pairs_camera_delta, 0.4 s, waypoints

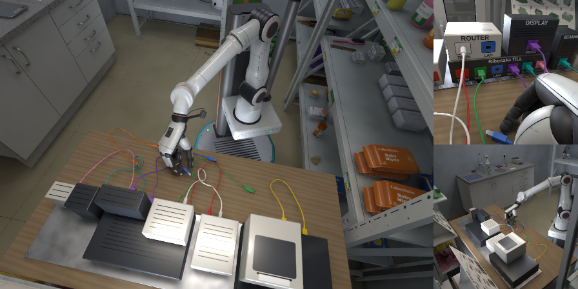R -130 96 880, 30 79 54, -71 56 -43, 9, tips 21 44 177, 22 88 178, 9 62 106, -14 57 94, -31 55 85. Base. Camera 810, 5 -57 -82

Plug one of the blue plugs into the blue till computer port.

position x=+0 y=+0 z=+0 rotation rx=+0.0 ry=+0.0 rz=+0.1 grip=-7 thumb thumb_x=+0 thumb_y=+5 thumb_z=+0 index index_x=+1 index_y=-5 index_z=+0 middle middle_x=+0 middle_y=+0 middle_z=+0 ring ring_x=+0 ring_y=-1 ring_z=+0 little little_x=+1 little_y=+0 little_z=-1 | base forward=+0 left=+0 turn_left=+0.0
